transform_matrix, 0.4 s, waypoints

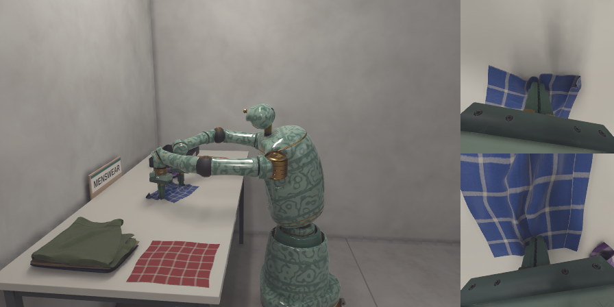R 649 -56 793, 0 0 -100, 98 -17 0, 2. L 710 125 793, 1 0 -100, 92 -40 1, 2. Base. Camera 252 1713 1436, 7 -97 -25, -100 -7 0
right matrix: 0.173 0.985 0.004 0.649 0.985 -0.173 0.003 -0.056 0.004 0.003 -1.000 0.793; gripper: 0.002
left matrix: 0.395 0.918 0.006 0.710 0.918 -0.395 0.000 0.125 0.002 0.006 -1.000 0.793; gripper: 0.002
base: 0.000 0.000 0.000

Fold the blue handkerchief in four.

right matrix: 0.173 0.985 0.011 0.649 0.985 -0.173 0.000 -0.057 0.002 0.011 -1.000 0.799; gripper: 0.001
left matrix: 0.391 0.920 0.008 0.711 0.920 -0.391 -0.002 0.124 0.002 0.008 -1.000 0.799; gripper: 0.001
